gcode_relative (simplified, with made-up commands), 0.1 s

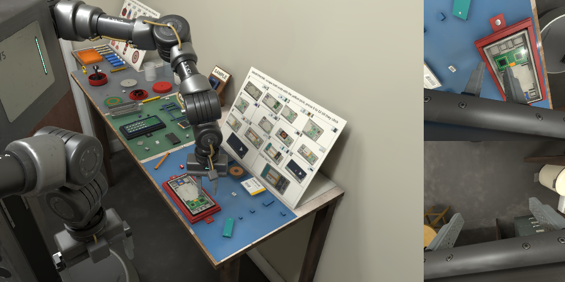R 400 -329 178, 0 0 -100, 73 69 0, 110. L 562 35 57, -1 0 -100, -100 -8 1, 32. Base. Camera 666 -714 797, -10 80 -60, 99 12 0

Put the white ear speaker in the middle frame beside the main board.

T2 G91 G1 X4.2 Y1.8 Z0.4 A0.0 B-0.2 C7.0 S31.6
